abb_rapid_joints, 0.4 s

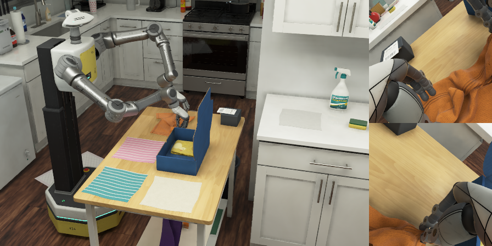R joints 55 29 -58 86 39 -81 64, 719 -91 55, -21 1 -98, 98 -4 -21, 0, tips 17 41 136, 26 54 136, 7 55 136, -11 51 131. L joints 99 38 -122 91 -128 35 -84, 669 116 56, 0 0 -100, -99 13 0, 45, tips 14 -20 134, 25 -82 135, 7 -82 135, -11 -82 131. Torso joints 740. Base. Camera 1223 -2333 1245, -19 87 -45, 98 21 0
T_ROB_R: MoveAbsJ [55.1,28.7,-57.8,85.7,39.0,-81.1,63.6], vmax, fine, tool0;
T_ROB_R: g_MoveTo 0.0;
T_ROB_R: Set_thumb [16.8,41.0,136.0];
T_ROB_R: Set_index [26.1,53.8,135.6];
T_ROB_R: Set_middle [6.6,55.0,135.7];
T_ROB_R: Set_ring [-11.2,51.2,131.3];
T_ROB_L: MoveAbsJ [98.8,38.3,-121.9,90.7,-127.6,34.7,-84.1], vmax, fine, tool0;
T_ROB_L: g_MoveTo 45.4;
T_ROB_L: Set_thumb [13.6,-20.3,134.3];
T_ROB_L: Set_index [24.9,-81.9,135.5];
T_ROB_L: Set_middle [6.6,-81.8,135.5];
T_ROB_L: Set_ring [-11.1,-82.3,131.4];
Set_torso [740.2];
Set_base [0.0,0.0,0.0];

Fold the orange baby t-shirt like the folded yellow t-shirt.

T_ROB_R: Set_thumb [18.7,57.1,131.0];
T_ROB_R: Set_index [23.8,47.3,133.5];
T_ROB_R: Set_middle [6.3,52.3,134.1];
T_ROB_R: Set_ring [-11.2,51.1,131.3];
T_ROB_L: MoveAbsJ [96.9,37.6,-121.3,89.8,-129.4,34.9,-83.1], vmax, fine, tool0;
T_ROB_L: g_MoveTo 45.6;
T_ROB_L: Set_thumb [13.6,-20.0,134.3];
T_ROB_L: Set_index [24.7,-81.4,135.7];
T_ROB_L: Set_middle [6.5,-82.3,136.1];
T_ROB_L: Set_ring [-11.0,-82.3,131.4];
Set_base [-0.1,0.0,0.0];
